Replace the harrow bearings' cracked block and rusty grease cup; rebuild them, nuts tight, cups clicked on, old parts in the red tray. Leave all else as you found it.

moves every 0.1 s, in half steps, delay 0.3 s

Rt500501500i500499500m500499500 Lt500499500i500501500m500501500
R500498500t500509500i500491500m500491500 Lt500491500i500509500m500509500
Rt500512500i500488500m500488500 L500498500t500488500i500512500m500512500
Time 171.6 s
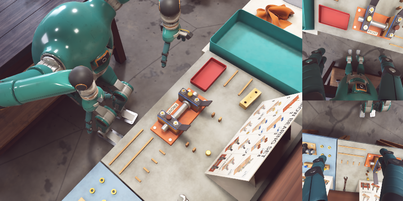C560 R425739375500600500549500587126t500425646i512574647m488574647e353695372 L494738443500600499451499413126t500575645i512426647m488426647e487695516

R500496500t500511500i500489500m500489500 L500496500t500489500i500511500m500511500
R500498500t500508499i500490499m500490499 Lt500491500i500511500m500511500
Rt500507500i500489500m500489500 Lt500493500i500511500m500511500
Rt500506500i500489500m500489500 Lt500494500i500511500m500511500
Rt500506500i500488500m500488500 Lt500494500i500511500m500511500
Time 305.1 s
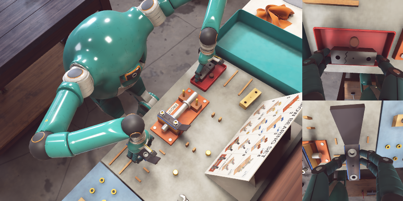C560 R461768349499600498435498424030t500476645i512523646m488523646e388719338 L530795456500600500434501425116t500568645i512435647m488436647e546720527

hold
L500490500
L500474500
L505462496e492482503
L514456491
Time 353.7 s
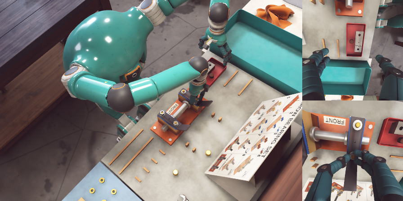C560 R515778410500600500549500587008t500485646i512511647m488510646e452704370 L537759452500600500425500567115t500566645i512435646m488435647e544714525

R499498498499402498500t500498500i500505500e502518487
R501500497499384498500m500504501
R500500500500382500500t500499501
R500500500498382501500
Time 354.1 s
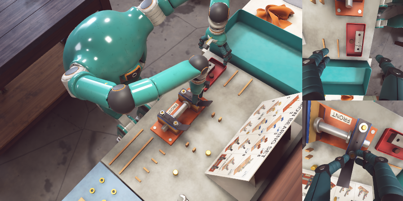C560 R515777410500600500508500600015t500483645i512516647m488514646e453706368 L537759452500600500425500567115t500566645i512435647m488435647e544714525

R502500499499380498500
R501502502499382498500m500501500e504518492
R500502500499382498500
R501500502499382498500
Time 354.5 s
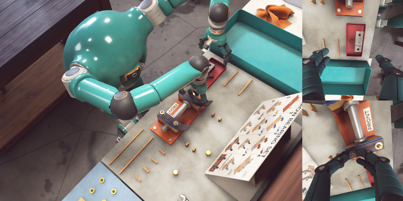C560 R516776410500600500428500569019t500482646i512518647m488517646e454712366 L537759452500600500425500567115t500566645i512435646m488435647e544714525

R501502502500382500500
R501502502499382498500
R498500501499382498500
R498500501499384498500e503516495
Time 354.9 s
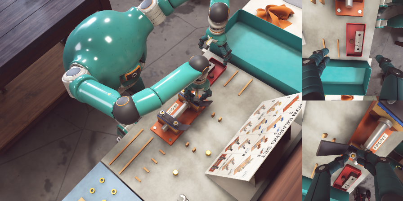C560 R516777410500600500401500488019t500482646i512518647m488517646e455717364 L537759452500600500425500567115t500566645i512435646m488435647e544714525

R499500503499382498500
R499502503500382500500
R498502501500382500500
R497500499499382498500e501512496
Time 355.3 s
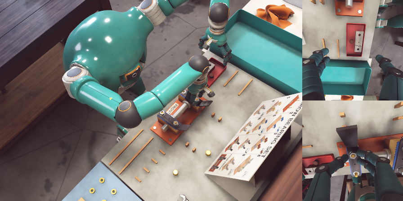C560 R516776410500600500446500416019t500482646i512518647m488517646e456721363 L537759452500600500425500567115t500566645i512435647m488435647e544714525

R498500501499380498500
R500500500499382498500
R499502498500382500500
R497500499500382500500
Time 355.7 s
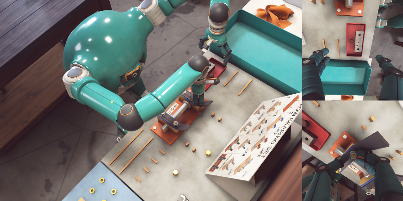C560 R515776410500600500531500405019t500482646i512518647m488517646e457725362 L537759452500600500425500567115t500566645i512435647m488435647e544714525

R499500498500384500500e501508497
R500506500500388500500
R500508500499400498500
R500508500500440500500
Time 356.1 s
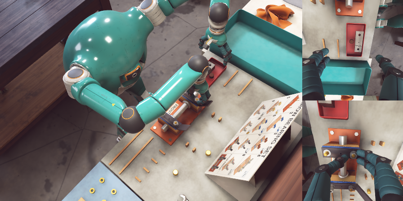C560 R515777410500600500593500463019t500482646i512518647m488517646e457728362 L537759452500600500425500567115t500566645i512435647m488435647e544714525

R499502498500478500500
hold
R500500500
Rt500505500i500496500m500497500
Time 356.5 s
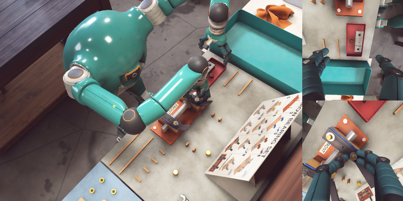C560 R515778410500600500600500510019t500482646i512518647m488517646e458730362 L537759452500600500425500567115t500566645i512435647m488435647e544714525

Rt500506500i500495500m500496500
R499500498t500506500i500495500
Rt500506500i500495500m500496500
Rt500501499i500495500m500501500
Rt500504498i500497499m500498499
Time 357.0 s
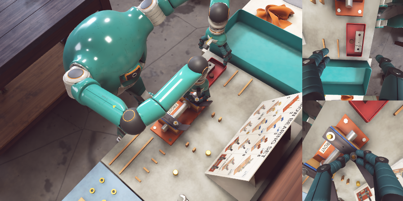C560 R515778410500600500600500510012t500486646i512514647m488515647e458730361 L537759452500600500425500567115t500566645i512435646m488435647e544713525

R502500499t500508496i500495497m500495498
Rt500511495i500494496m500492497
Rt500509497i500495498m500495499
Rt500509496i500495498m500495498
Rt500510496i500494498
Rt500511495i500493497m500494498
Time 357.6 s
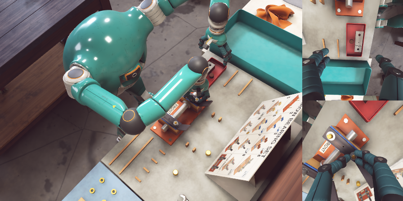C560 R515778410500600500600500510008t500488645i512512646m488513646e458730361 L536759452500600500425500567115t500566645i512435647m488435647e544713525

R502498499500508500500
R502498499500546500500
R503498501500586500500
R503498501500606500500
R502500499500612500500e496482501
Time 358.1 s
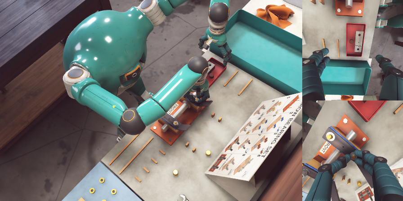C560 R515778410500600500600500496007t500488645i512512646m488512646e458730362 L536759452500600500425500567115t500566645i512435647m488435647e544713525

R502498499500612500500
R502498499500612500500
R504500499500612500500
R503498497500612500500
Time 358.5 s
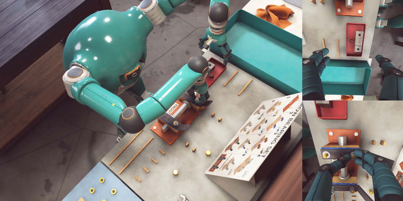C560 R515778410500600500567500426007t500488645i512512646m488512646e457727362 L537759452500600500425500567115t500566645i512435646m488435647e544713525

R501498497500612500500e494480502
R501500497501610502500
R501498497501610502500
R501498497500612500500
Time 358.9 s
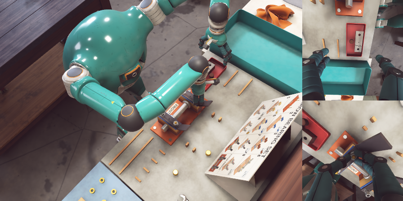C560 R515778411500600500491500400007t500488645i512511646m488512646e457724363 L537759452500600500425500567115t500566645i512435646m488435647e544713525

R499500496500610500500
R499500496501608502500e495480504
R499500498501610502500
R497500499501610502500
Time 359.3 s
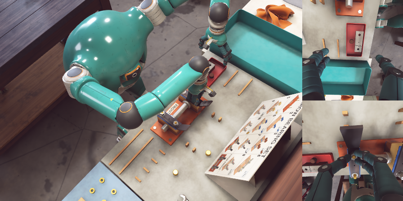C560 R516778410500600500421501439006t500488645i512511646m488512646e456721363 L537759452500600500425500567115t500566645i512435647m488435647e544714525

R497500499501610502500
R497500499501610502500t500506498i500497499m500498499
R498504501501608502500t500501500i500499500m500501500e494476508
R500504500501608502500t500500501i500499500m500500499
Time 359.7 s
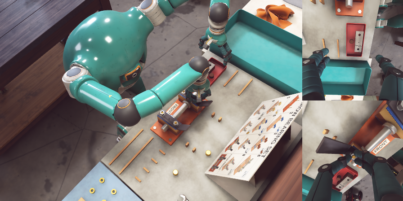C560 R516777410500600500401500517001t500492643i512510645m488510645e455717364 L537759452500600500425500567115t500566645i512435647m488435647e544714525

R501504502501608502500t500501500m500499500
R501504502501610502500t500502499i500498499m500498499
R501504502503610501500t500503499i500497499
R501504502503610501500i500496499m500497499
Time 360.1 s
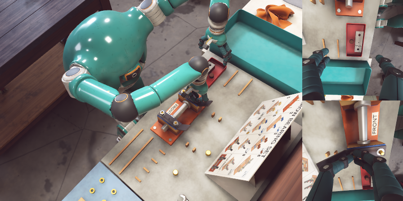C560 R515777409500600499444501583000t500494643i512509645m488510645e454712366 L536759452500600500425500567115t500566645i512435647m488435647e544714525

R501504504503610501500t500504498i500496498e494474515
R501504504501604502500
R503504503500566500500
hold
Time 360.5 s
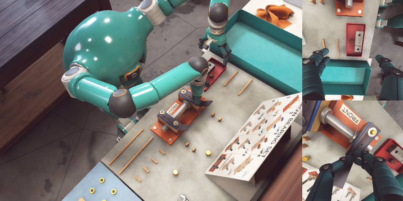C560 R515778409500600500522500597000t500494643i512509645m488510645e453707368 L536759452500600500425500567115t500566645i512435647m488435647e544714525

hold
hold
R503504501t500504499i500498499
R501506502502496499500t500497500i500502500m500502500
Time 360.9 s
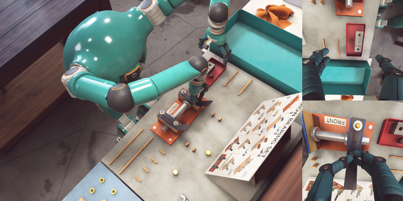C560 R515778409500600499550501587000t500493643i512508645m488509645e452705370 L536759452500600500425500567115t500566645i512435646m488435647e544714525

R501502504502488499500t500490502i500507501m500507501
R501498504500474500500t500488503i500509502m500508502
R502496499500438500500t500488503m500507502
R502496499499402498500t500491502
R501498497499386498500t500497500
R500500500499384498500t500501500
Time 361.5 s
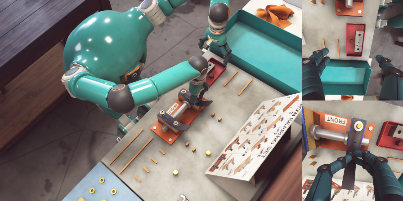C560 R515777410500600500536500593013t500485645i512515646m488515646e453706369 L537759452500600500425500567115t500566645i512435647m488435647e544714525

R500502500499382498500t500502500
R501502502497382499500e504518492
R501500502498382501500
R501500502500382500500
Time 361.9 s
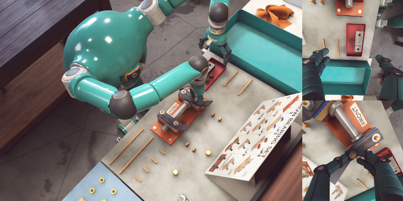C560 R515777410500600500455500589020t500480645i512517647m488517647e454712365 L537759452500600500425500567115t500566645i512435646m488435647e544714525

R500502500500380500500
R500500500499382498500
R501500502499382498500e503516495
R499502503499382498500
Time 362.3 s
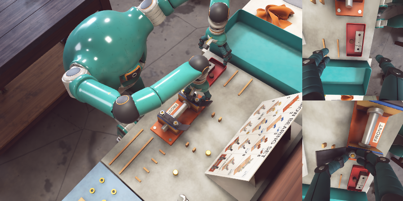C560 R515777410499600500402499521019t500481646i512517647m488517647e455717364 L537759452500600500425500567115t500566645i512435647m488435647e544714525

R499500503499382498500
R498502501500382500500
R498502501500382500500
R500500500499382498500e504512499
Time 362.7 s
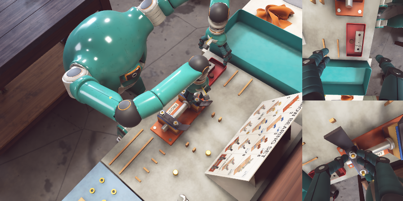C560 R515777410500600500421500438019t500481646i512517647m488517647e456721363 L537759452500600500425500567115t500566645i512435647m488435647e544714525

R498500501499382498500
R498500501500382500500
R498502501500384500500
R499500498500384500500
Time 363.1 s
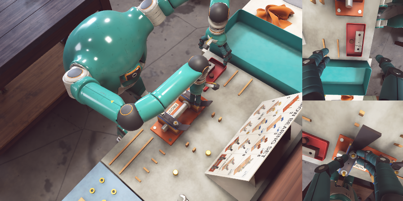C560 R515777410500600500499500400019t500481646i512517647m488517647e457724362 L537759452500600500425500567115t500566645i512435646m488435647e544714525

R499500498499382498500e501508497
R499502498502382499500
R499504498502388499500
R499510498500400500500
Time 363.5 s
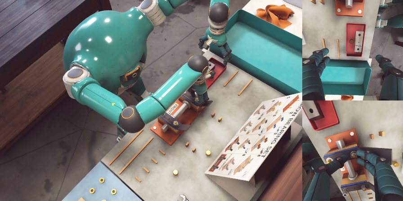C560 R515777410500600500576500435019t500481646i512517647m488517647e457728362 L537759452500600500425500567115t500566645i512435646m488435647e544714525

R500508500500438500500
R501502502500478500500
hold
hold
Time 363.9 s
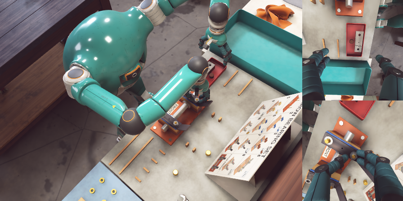C560 R515778410500600500600500506019t500481646i512517647m488517646e458731361 L537759452500600500425500567115t500566645i512435647m488435647e544713525

hold
R499500498500484500500
R499502498500468500500
R499502498500466500500
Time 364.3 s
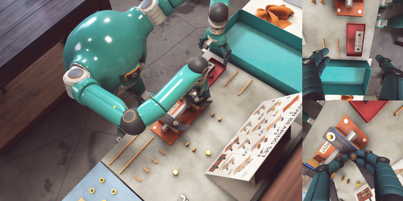C560 R515778410500600500600500510019t500481646i512517647m488517646e458731361 L537759452500600500425500567115t500566645i512435647m488435647e544713525

R500500500500472500500
R500500500500484500500
hold
hold
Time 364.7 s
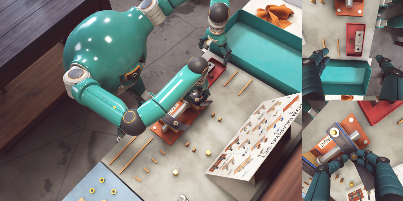C560 R515778410499600500595501532019t500481646i512517647m488517647e458732361 L537759452500600500425500567115t500566645i512435647m488435647e544713525

hold
R502500499t500505500i500495500m500495500
hold
R502500499t500505500i500495500m500495500
Rt500505500i500495500m500499500
Rt500501500i500495500
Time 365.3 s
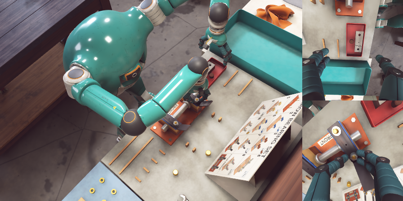C560 R515778410499600500594501534016t500483646i512516647m488516647e458732361 L537759452500600500425500567115t500566645i512435647m488435647e544713525

R500500500500508500500t500503499i500498499m500497499
R500500500500546500500t500507497i500496498m500493498
R500500500500586500500t500509496i500495497m500492497e498486501
R500500500500606500500
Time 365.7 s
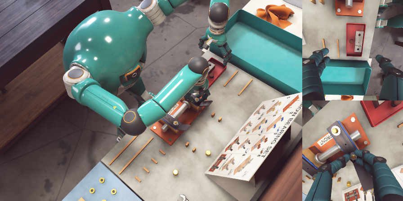C560 R515778410499600500595501532011t500485646i512512647m488515647e458732361 L537759452500600500425500567115t500566645i512435647m488435647e544713525

R500498500500610500500t500509497i500494498m500494498
R502498499500610500500t500510496i500493498m500494498
R502500499500610500500t500511496i500492497m500493498
R502498499501612502500t500511495
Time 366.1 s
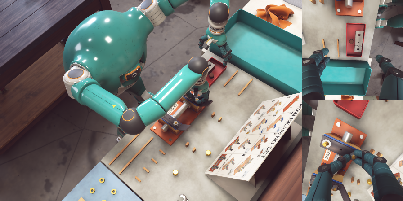C560 R515778410500600500592500461007t500487645i512511646m488512646e457729361 L537759452500600500425500567115t500566645i512435647m488435647e544714525

R502498499501612502500e497482503
R502500499498610501500
R501498497498610501500m500493497
R501498497500610500500
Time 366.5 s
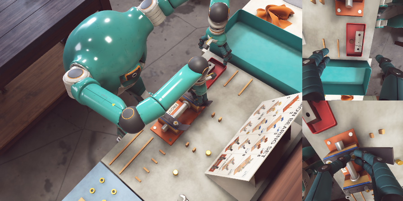C560 R515778410500600500535501406007t500487645i512511646m488511646e457727362 L537759452500600500425500567115t500566645i512435647m488435647e544714525

R501498497500610500500
R501498497501610502500e494482502
R501498497501612502500
R499498498500610500500
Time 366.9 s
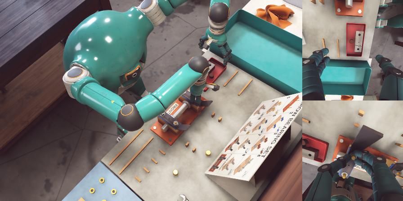C560 R516778410500600500455500411007t500487645i512511646m488511646e457724363 L537759452500600500425500567115t500566645i512435646m488435647e544714525

R499498498500610500500
R499498498501610502500e496478506
R499498498501610502500
R499498498501610502500
